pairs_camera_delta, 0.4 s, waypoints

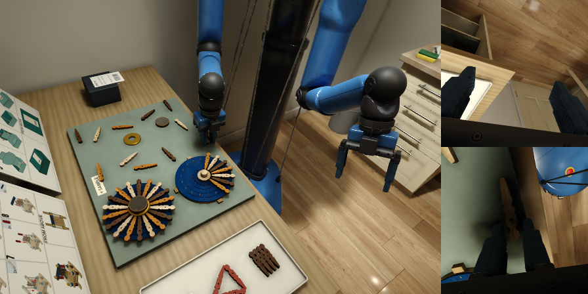R -43 -24 941, -8 69 72, 88 -29 37, 23. L 341 76 651, -2 93 38, 80 24 -55, 94. Base. Camera 693, 8 -69 -72

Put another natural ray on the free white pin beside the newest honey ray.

R: position x=+0 y=+0 z=+0 rotation rx=-0.1 ry=+0.0 rz=+0.0 grip=-23 | L: position x=+0 y=+0 z=+0 | base forward=+0 left=+0 turn_left=+0.0
